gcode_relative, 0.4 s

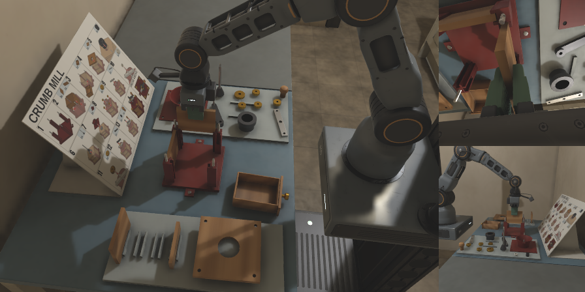R 523 -13 152, 0 0 -100, 1 -100 0, 7. Base. Camera 398 614 782, 7 -64 -77, -99 -12 2

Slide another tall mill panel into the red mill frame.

G91 G1 X-0.6 Y0.1 Z-9.5 A0.0 B0.3 C0.0 S0.4
